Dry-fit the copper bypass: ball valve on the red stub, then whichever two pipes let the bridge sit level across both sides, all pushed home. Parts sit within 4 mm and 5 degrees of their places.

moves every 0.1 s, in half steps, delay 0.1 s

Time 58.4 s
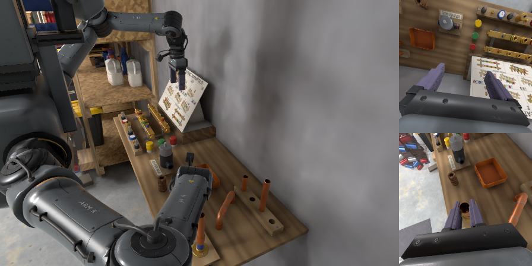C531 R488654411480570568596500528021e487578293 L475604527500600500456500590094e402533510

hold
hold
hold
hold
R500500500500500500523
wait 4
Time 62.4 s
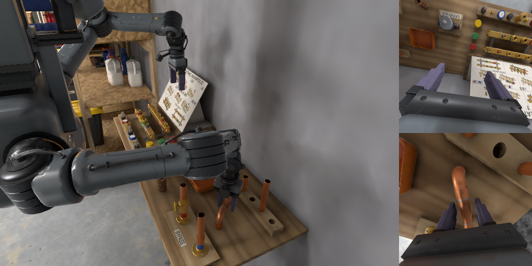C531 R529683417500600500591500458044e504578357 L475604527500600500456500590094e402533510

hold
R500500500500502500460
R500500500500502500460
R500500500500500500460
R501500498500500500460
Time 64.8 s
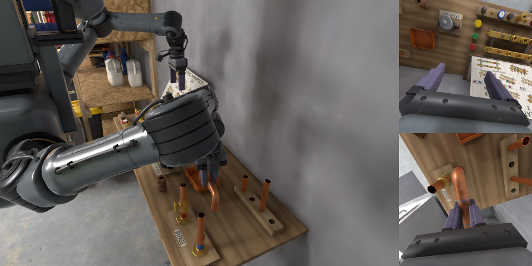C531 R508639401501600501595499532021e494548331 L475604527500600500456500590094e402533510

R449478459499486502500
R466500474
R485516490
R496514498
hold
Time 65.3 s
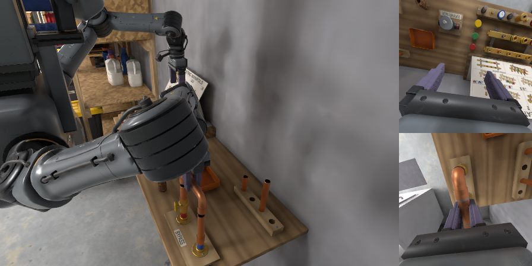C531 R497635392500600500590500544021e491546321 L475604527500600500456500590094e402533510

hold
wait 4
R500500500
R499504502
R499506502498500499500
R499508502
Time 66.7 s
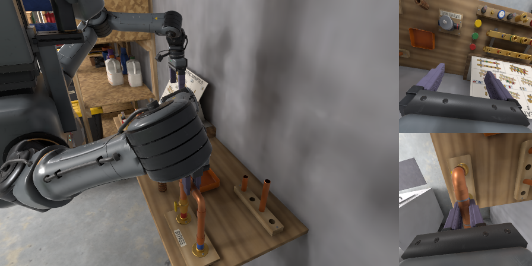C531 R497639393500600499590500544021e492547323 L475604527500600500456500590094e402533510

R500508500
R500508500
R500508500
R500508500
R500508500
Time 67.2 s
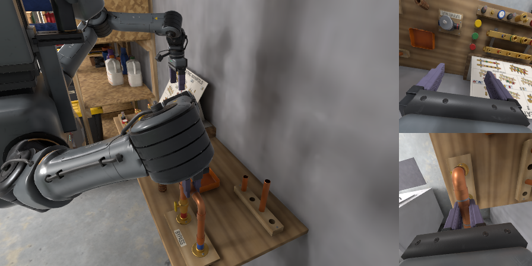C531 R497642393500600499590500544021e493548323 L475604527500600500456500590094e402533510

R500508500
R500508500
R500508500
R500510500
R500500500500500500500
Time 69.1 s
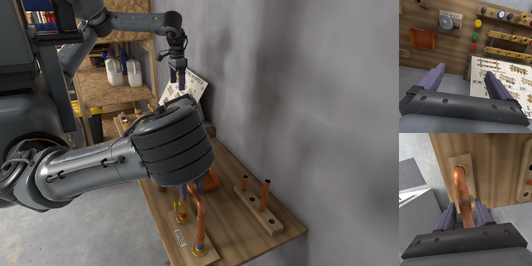C531 R497643393500600500590500544044e493549323 L475604527500600500456500590094e402533510

R500444500
R500432500e471456495
R500426500e462444496
R498426499e466452496
R498444499e471462499
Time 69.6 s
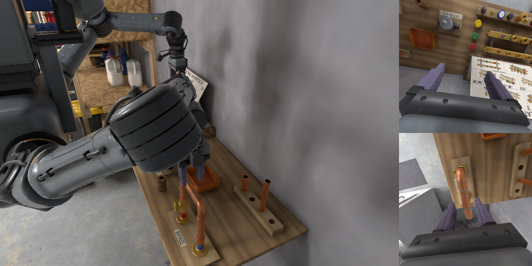C531 R497627393500600500590500544044e487540321 L475604527500600500456500590094e402533510

R500464500e474468503
R500484500e485480504
Re495492502
hold
R500500500
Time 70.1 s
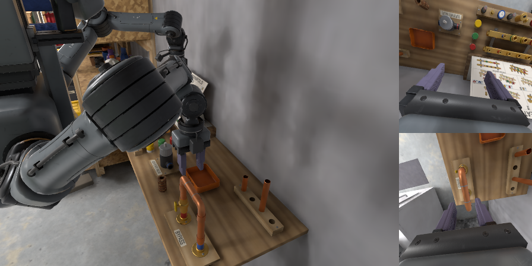C531 R496618393500600500590500544044e481533321 L475604527500600500456500590094e402533510

hold
hold
hold
hold
hold
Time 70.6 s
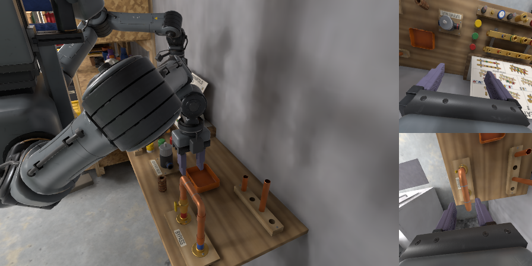C531 R496618393500600500590500544044e481533321 L475604527500600500456500590094e402533510

hold
hold
hold
hold
hold
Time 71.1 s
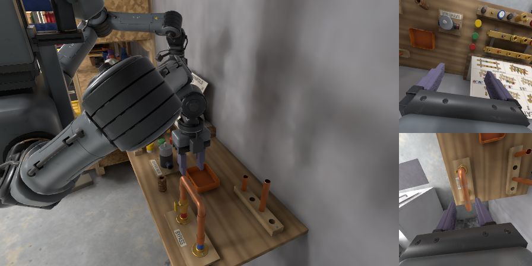C531 R496618393500600500590500544044e481533321 L475604527500600500456500590094e402533510

done
